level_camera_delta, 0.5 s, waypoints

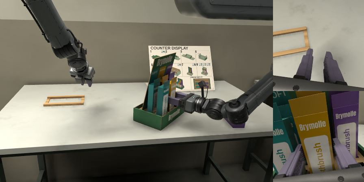R 167 368 944, -81 0 59, 59 0 81, 61. L -226 334 1009, 1 72 69, 98 14 -16, 26. Base. Camera 481, 1 34 94, 100 -3 0

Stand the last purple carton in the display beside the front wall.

R556501459500500500500 L500500500 B500500500
